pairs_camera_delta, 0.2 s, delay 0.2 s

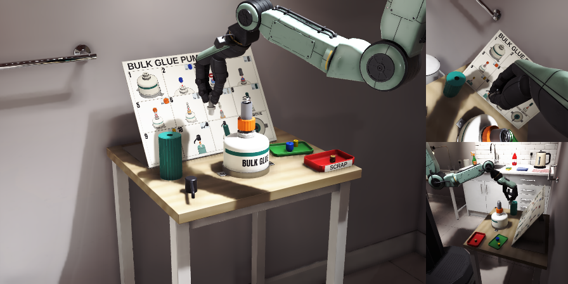R -4 -118 1535, -3 92 38, -65 -31 70, 2, tips 20 44 148, 31 65 150, 8 67 150, -13 52 68. Camera 607, -1 -94 -34

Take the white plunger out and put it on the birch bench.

position x=-30 y=+88 z=+38 rotation rx=+0.5 ry=+10.9 rz=+4.2 grip=-2 thumb thumb_x=+1 thumb_y=+11 thumb_z=-3 index index_x=-2 index_y=-6 index_z=-2 middle middle_x=+0 middle_y=-6 middle_z=-3 ring ring_x=+0 ring_y=+0 ring_z=+0
